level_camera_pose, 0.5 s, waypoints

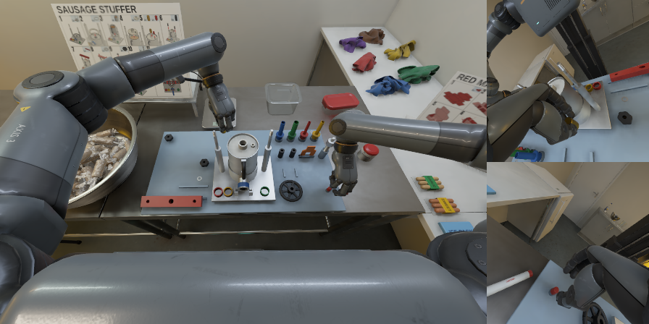R 332 568 261, 0 100 0, 2 0 -100, 37, tips 17 22 124, 26 75 125, 6 75 125, -13 40 66. L -76 464 435, 0 100 0, -52 0 86, 11, tips 17 -32 124, 24 -58 125, 6 -60 125, -14 -43 56. Base. Head 0 58. Camera 655, 0 85 52, 100 0 0
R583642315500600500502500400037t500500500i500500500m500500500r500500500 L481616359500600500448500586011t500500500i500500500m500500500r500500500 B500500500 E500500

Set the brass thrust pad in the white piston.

R583644316500600501502501400024t500503500i500494500m500494500r500500501 L494600343500600500448500586000t502484495i499509497m500508497
